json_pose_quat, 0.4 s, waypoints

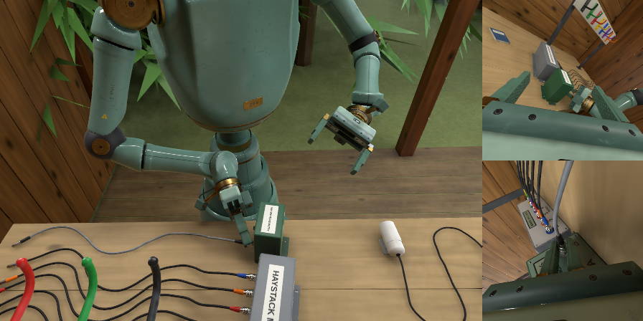R 412 -175 47, 93 -15 -34, -30 24 -92, 14. L 395 74 194, 45 -89 -12, -79 -45 41, 110. Base. Camera 792 -361 694, -66 32 -68, 48 88 -5
{"right": {"position": [0.412, -0.175, 0.047], "rotation": [0.413, -0.469, 0.672, -0.397], "gripper": 0.014}, "left": {"position": [0.395, 0.074, 0.194], "rotation": [0.460, 0.705, -0.249, 0.478], "gripper": 0.110}, "base": [0.000, 0.000, 0.000]}

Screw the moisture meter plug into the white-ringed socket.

{"right": {"position": [0.413, -0.177, 0.048], "rotation": [0.367, -0.469, 0.758, -0.265], "gripper": 0.000}, "left": {"position": [0.395, 0.074, 0.193]}}
